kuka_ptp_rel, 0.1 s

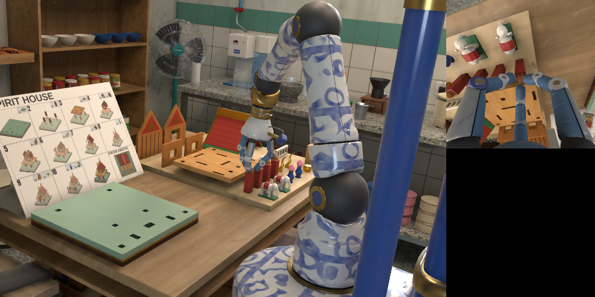R joints 30 20 -14 107 12 51 -94, 405 -281 96, 10 1 -100, 71 70 8, 15, tips 0 -19 145, 12 7 143, -12 7 143. Torso joints 491. Base. Camera -197 866 555, 49 -81 -30, -84 -54 8

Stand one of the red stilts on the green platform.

GRIP(33.0)
